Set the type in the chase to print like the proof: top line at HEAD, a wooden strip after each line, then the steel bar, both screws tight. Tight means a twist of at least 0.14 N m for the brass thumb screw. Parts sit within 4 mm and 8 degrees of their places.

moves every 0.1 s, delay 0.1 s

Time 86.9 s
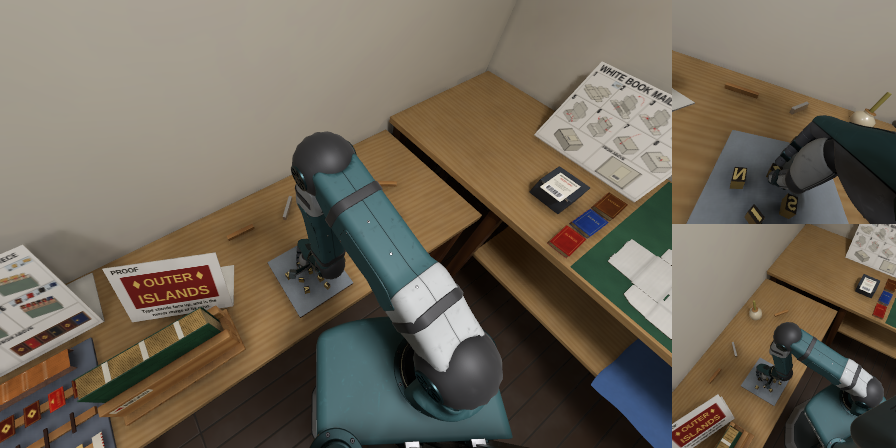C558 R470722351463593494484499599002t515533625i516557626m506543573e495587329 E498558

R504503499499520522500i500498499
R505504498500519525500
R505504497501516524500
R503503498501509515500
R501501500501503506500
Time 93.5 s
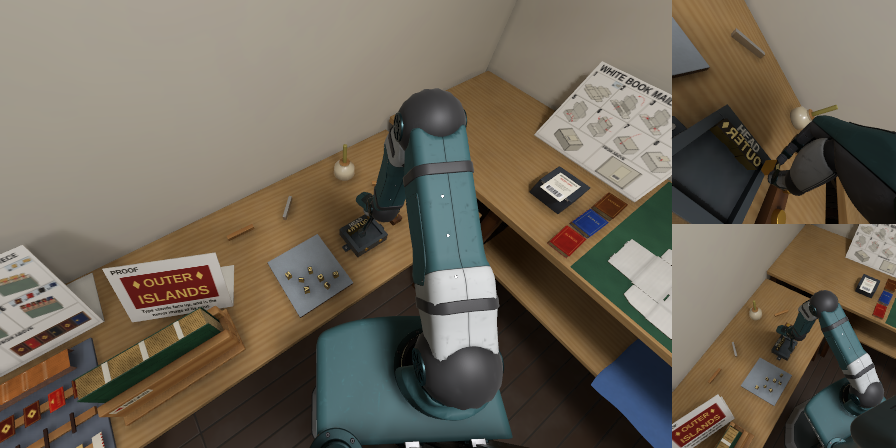C558 R529712392530594515449502586004t515534625i516561626m506544564e534575338 E498558

hold
Rm500500502
R501501500501500500500i501494498
R502502499
R501504499501499499500
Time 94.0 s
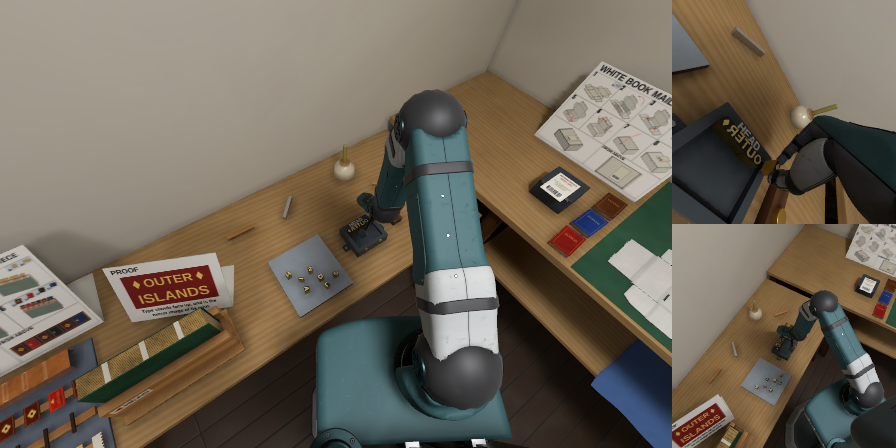C558 R530712392530594516449502586004t515533625i515561626m506544567e534575339 E498558

R500506500
R498506499500500500500
R497505498
R497502498500500501500
hold
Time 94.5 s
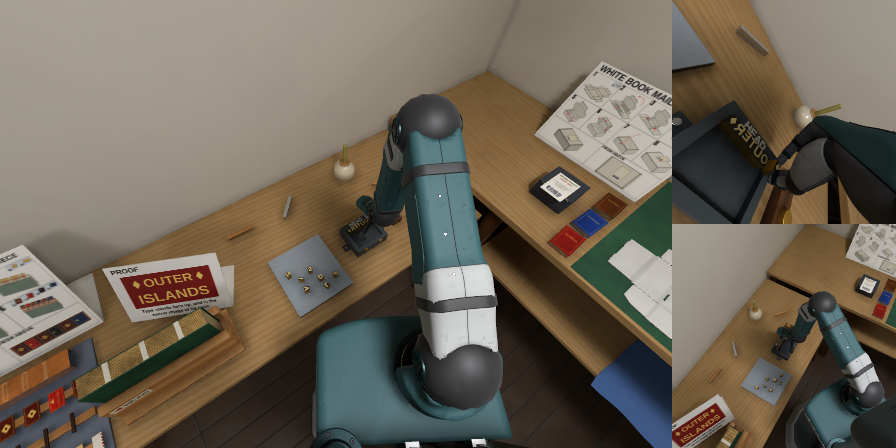C558 R529715391530594517448501586004t515533625i515561626m506544567e534578340 E498558

R499500500
R500501500
R500503500
R500505500
R500506501
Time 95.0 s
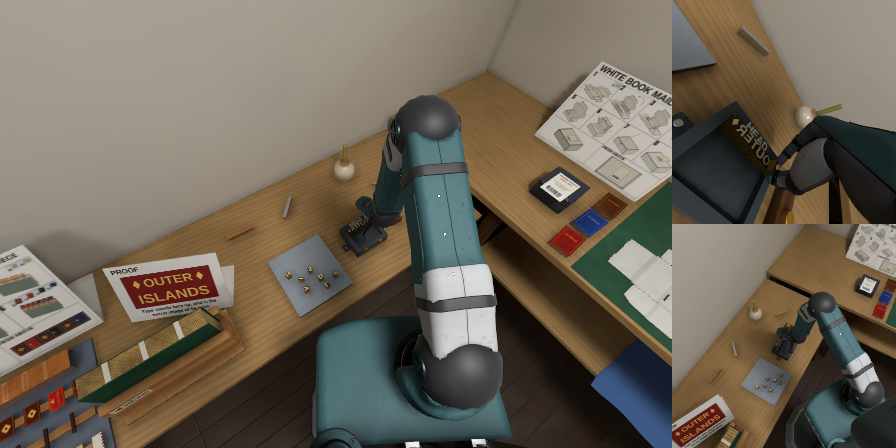C558 R529716391530594517448501586004t515533625i515561626m506544567e534579340 E498558

R500506501
R500504501
R499502501
hold
hold
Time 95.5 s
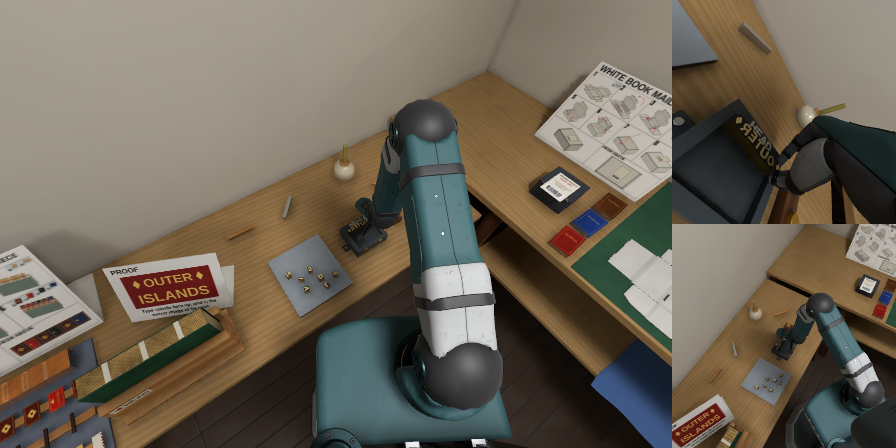C558 R529718392530594517448501586004t515533625i515561626m506544567e533581341 E498558

hold
Rt500503499i500497499
Rt500499500i500499500
Rt500498500i500502500
Rt500496500i500504500
Rt500494500i499506500m500500502
Rt501496500i500504500
